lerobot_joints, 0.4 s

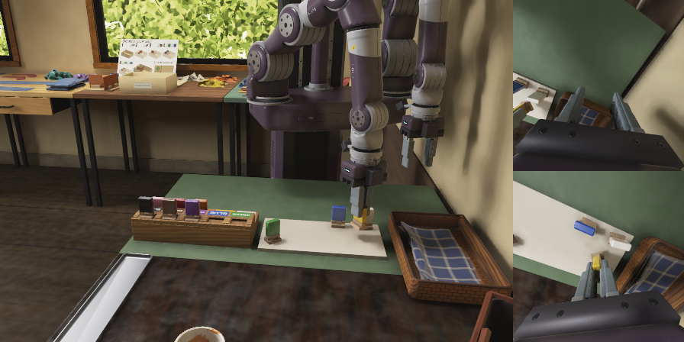R joints -23 52 -3 119 -1 11 10, 393 -50 83, 1 0 -100, -24 97 0, 12. L joints -8 -1 49 123 0 10 5, 276 161 146, 0 0 -100, 5 100 0, 50. Torso joints 670. Base. Camera 1214 -479 525, -91 20 -36, 21 98 0
{"right_j1.pos": -22.8, "right_j2.pos": 52.1, "right_j3.pos": -2.6, "right_j4.pos": 118.8, "right_j5.pos": -1.0, "right_j6.pos": 11.0, "right_j7.pos": 10.1, "right_grip.pos": 13, "left_j1.pos": -7.6, "left_j2.pos": -0.8, "left_j3.pos": 48.5, "left_j4.pos": 122.8, "left_j5.pos": -0.4, "left_j6.pos": 9.7, "left_j7.pos": 5.1, "left_grip.pos": 53, "t1.pos": 670.1, "forward.pos": 0.0, "left.pos": 0.0, "turn_left.pos": 0.0}

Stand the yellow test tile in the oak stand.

{"right_j1.pos": -22.0, "right_j2.pos": 44.6, "right_j3.pos": -4.0, "right_j4.pos": 122.3, "right_j5.pos": 0.0, "right_j6.pos": 16.8, "right_j7.pos": 17.6, "right_grip.pos": 10, "left_j1.pos": -7.6, "left_j2.pos": -0.9, "left_j3.pos": 48.5, "left_j4.pos": 122.8, "left_j5.pos": -0.4, "left_j6.pos": 9.7, "left_j7.pos": 5.2, "left_grip.pos": 53, "t1.pos": 670.1, "forward.pos": 0.2, "left.pos": 0.0, "turn_left.pos": 0.0}
